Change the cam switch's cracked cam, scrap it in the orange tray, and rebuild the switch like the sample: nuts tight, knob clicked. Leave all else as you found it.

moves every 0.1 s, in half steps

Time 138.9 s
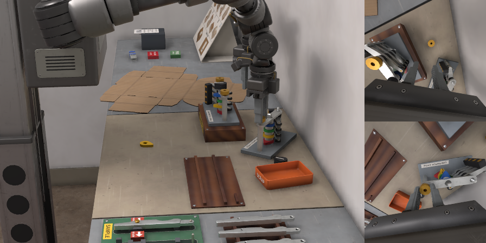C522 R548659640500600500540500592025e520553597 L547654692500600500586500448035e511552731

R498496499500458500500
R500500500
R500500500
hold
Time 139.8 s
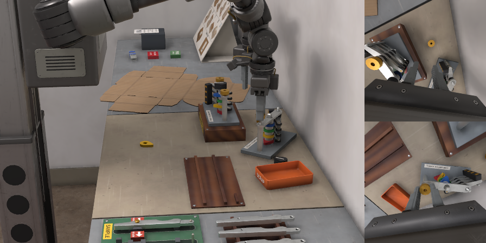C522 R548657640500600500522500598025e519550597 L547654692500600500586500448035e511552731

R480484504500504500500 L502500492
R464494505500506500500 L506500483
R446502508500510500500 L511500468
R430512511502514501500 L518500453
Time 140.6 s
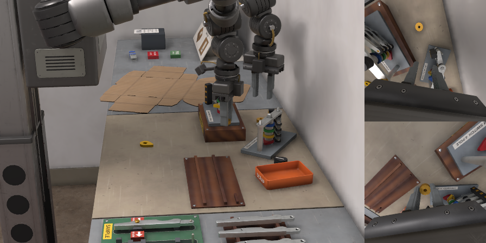C522 R522664645500600500538501592025e519553598 L554655673500600500585500448035e514557712

R426564512502514501500 L528502427
R442566510500510500500e507576512 L520500443
R462564506500508500500e507584503 L514504460e497510450
R478558505e507580494 L509508476
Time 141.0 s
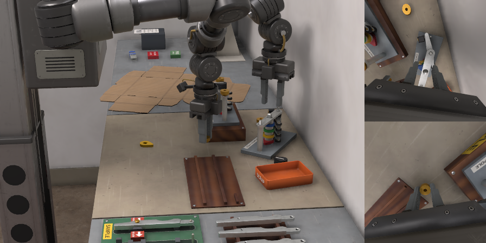C522 R509678647500600500546500589025e521569601 L559655660500600500585500448035e514560697

R492542503e502556496 L505510489e499502488
R497526501e500532500 L501514498e502516496
R500508500 Le503516504
L499504502
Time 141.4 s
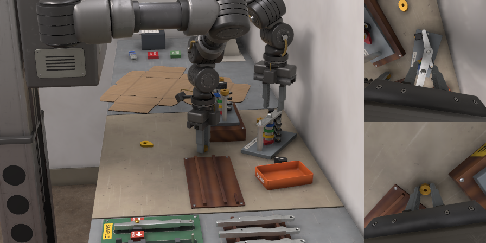C522 R508684647500600500546500589025e521576601 L559657658500600500585500448035e514563695

hold
hold
hold
hold
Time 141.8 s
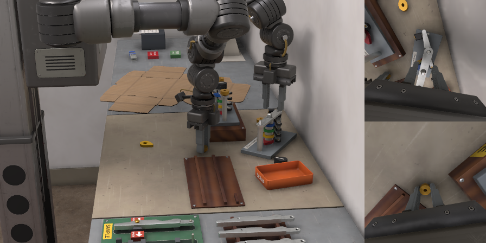C522 R508684647500600500546500589025e521576601 L559658658500600500585500448035e515563695

R500500500
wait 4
R500502500
hold
hold
L500506500
L500512500500502500500
L500522500
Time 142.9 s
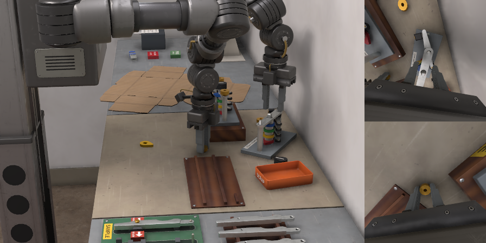C522 R508684647500600500546500589025e521576601 L559659658500600500585500447035e515564695

L500526500
L500524500
L500516500
hold
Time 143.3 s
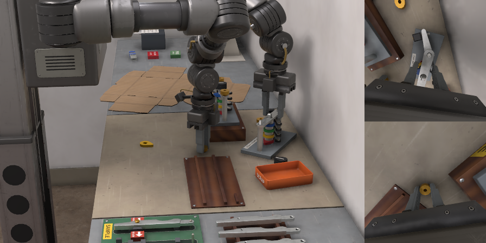C522 R508684647500600500546500589025e521576601 L559664658500600500585500447035e515568694

L500502500
hold
hold
R500504500500502500510 L500500500500500500481
hold
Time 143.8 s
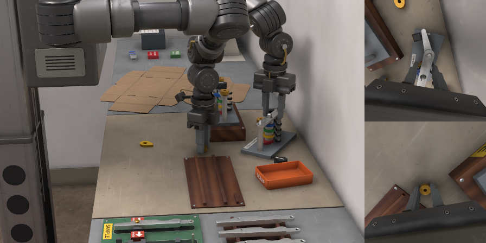C522 R508684647500600500547500588025e521576601 L559664658500600500585500447035e515568694

hold
R500500500
R500496500 L500498500
R500488500 L500496500
